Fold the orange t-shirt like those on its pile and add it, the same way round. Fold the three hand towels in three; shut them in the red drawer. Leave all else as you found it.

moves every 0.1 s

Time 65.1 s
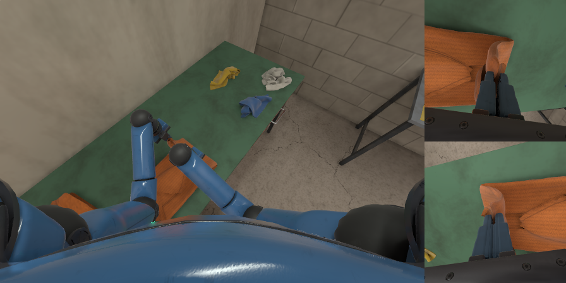C560 R485681329520595525441532426004e533647265 L445681362518596522560471575008e442648273 E500560

B471523500
B474520500
B479517499
B484514499
B489510500
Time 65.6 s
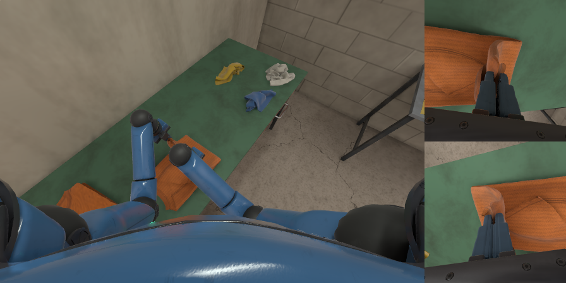C560 R485681329520595525441533426004e533647266 L445680363518596523560471575008e443648274 E500560

B493505500
hold
hold
hold
hold
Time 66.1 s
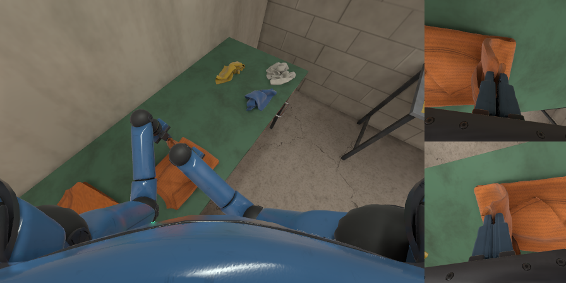C560 R485681328520595525441532426004e532647265 L445681362518596522560471575008e442648273 E500560

hold
R499499499
hold
hold
hold
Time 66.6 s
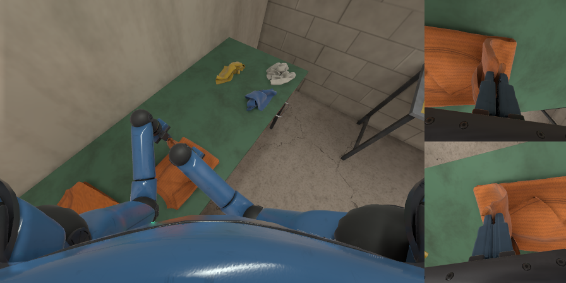C560 R485681329520595525441532426004e533647265 L445681362518596522560471575008e443648273 E500560

hold
hold
hold
R494504494499500502500 L494504494
R489509488499500504500 L489509488
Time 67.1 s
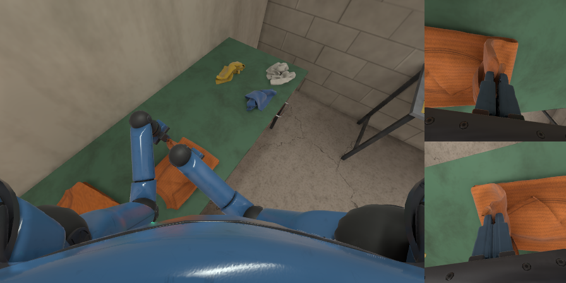C560 R483682327518595524440530426004e533647265 L444682360518596522560471575008e442648272 E500560

R487512486499499504500 L487512486
R487512486499499505500 L488512486
R487513486499499505500 L488513486500499500500
R487514486499499505500 L488514487
R487515486498499505500 L487514486
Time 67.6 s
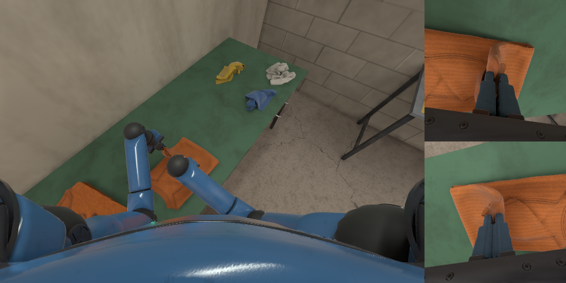C560 R476689319510597523439524424004e535648262 L437689353518596522559471575008e442649264 E500560

R488514486498500505500 L487515485
R491511489 L487516486501500500500
R496505495500500502500 L488517486
L492510491501500500500
R500500500
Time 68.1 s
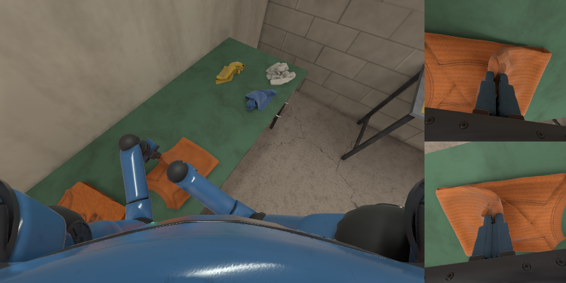C560 R473693316505597522438520424004e536648260 L431697347519595524559470575008e443650257 E500560

hold
hold
hold
hold
R500499499
hold
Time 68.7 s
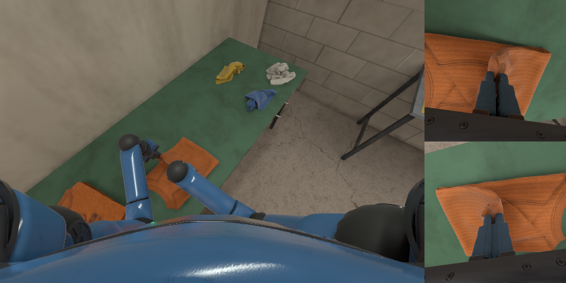C560 R473693316505597522438520424004e536648260 L431697347518595523559470575008e443650257 E500560

R500499499 L500500500
hold
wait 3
R501500500
R502500501 L501500502 B499501500
R503500503 L502500503 B497502500
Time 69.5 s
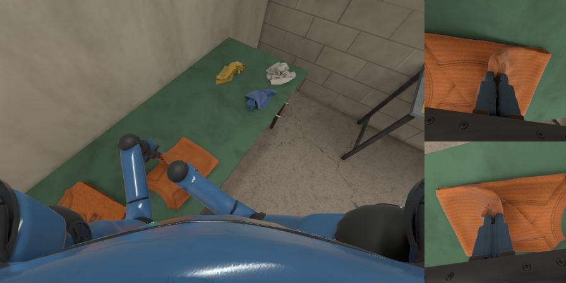C560 R473693316505597522438520424004e536648260 L431697347518595523559470575008e442650257 E500560

R503499504 L503499504 B495504500
R504499505 L504499505 B494505500
R505499506 L505499506 B493505500
R506500507 L506500507 B492506500
R508500509 L508500509 B491507500
